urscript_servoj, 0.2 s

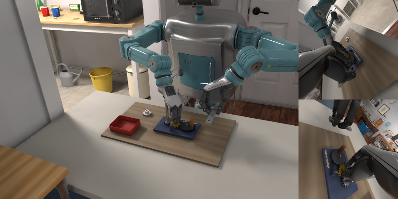R joints 104 0 -89 69 -104 56 -157, 594 124 51, 0 0 -100, 64 76 0, 4, tips 15 33 125, 16 60 125, 7 44 67. L joints 101 61 -76 97 112 -70 -51, 546 257 106, 17 2 -98, -14 99 0, 13, tips 16 -31 124, 22 -58 125, 4 -59 125. Torso joints 186. Base. Camera 1330 564 614, -70 -53 -48, -57 82 -7
servoj([1.8166, 0.0085, -1.5607, 1.2021, -1.8072, 0.9705, -2.7471]) # right
rq_move(245) # right
set_thumb([0.015, 0.033, 0.125]) # right
set_index([0.016, 0.060, 0.125]) # right
set_middle([0.007, 0.044, 0.067]) # right
servoj([1.7689, 1.0732, -1.3193, 1.6951, 1.9473, -1.2281, -0.8988]) # left
rq_move(221) # left
set_thumb([0.016, -0.031, 0.124]) # left
set_index([0.022, -0.058, 0.125]) # left
set_middle([0.004, -0.059, 0.125]) # left
set_torso([0.186])
set_base([0.000, 0.000, 0.0000])

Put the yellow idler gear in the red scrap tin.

servoj([1.8388, 0.0089, -1.5459, 1.2029, -1.7896, 0.9915, -2.7520]) # right
rq_move(255) # right
set_thumb([0.017, 0.051, 0.119]) # right
set_index([0.017, 0.047, 0.120]) # right
set_middle([0.007, 0.044, 0.065]) # right
servoj([1.7691, 1.0739, -1.3192, 1.6961, 1.9473, -1.2279, -0.8986]) # left
rq_move(255) # left
set_thumb([0.018, -0.049, 0.118]) # left
set_index([0.021, -0.046, 0.120]) # left
set_middle([0.004, -0.053, 0.122]) # left
